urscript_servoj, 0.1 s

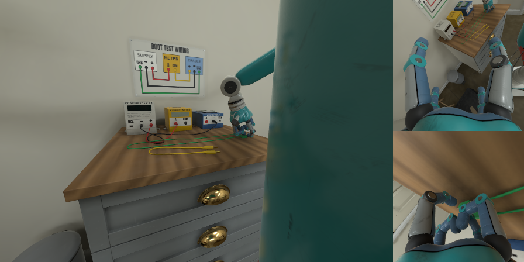R joints 64 117 -88 116 85 -80 56, 228 -631 13, -27 -33 -90, 76 -65 2, 12, tips 0 -13 111, 7 0 74, 0 12 110, -5 0 74. L joints 87 58 -15 106 -68 86 -65, 384 127 428, 26 -79 -55, -87 -45 23, 126, tips 0 73 123, 73 0 123, 0 -73 123, -73 0 123. Torso joints 406. Base. Head -58 13. Camera 127 -79 156, 52 -83 -23, -85 -53 0
servoj([1.1200, 2.0413, -1.5415, 2.0194, 1.4781, -1.4026, 0.9837]) # right
rq_move(231) # right
set_thumb([0.000, -0.013, 0.111]) # right
set_index([0.007, 0.000, 0.074]) # right
set_middle([0.000, 0.012, 0.110]) # right
set_ring([-0.005, 0.000, 0.074]) # right
servoj([1.5168, 1.0124, -0.2610, 1.8458, -1.1943, 1.4946, -1.1306]) # left
rq_move(0) # left
set_thumb([0.000, 0.073, 0.123]) # left
set_index([0.073, 0.000, 0.123]) # left
set_middle([0.000, -0.073, 0.123]) # left
set_ring([-0.073, 0.000, 0.123]) # left
set_torso([0.406])
set_base([0.000, 0.000, 0.0000])
set_head([-1.0113, 0.2302])

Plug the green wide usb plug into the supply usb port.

servoj([1.1147, 2.0348, -1.5460, 2.0150, 1.4764, -1.3937, 0.9845]) # right
rq_move(230) # right
set_index([0.089, 0.000, 0.114]) # right
set_middle([0.000, 0.013, 0.111]) # right
set_ring([-0.095, 0.000, 0.110]) # right
servoj([1.5179, 1.0114, -0.2623, 1.8452, -1.1953, 1.4944, -1.1302]) # left
set_head([-1.0098, 0.2303])
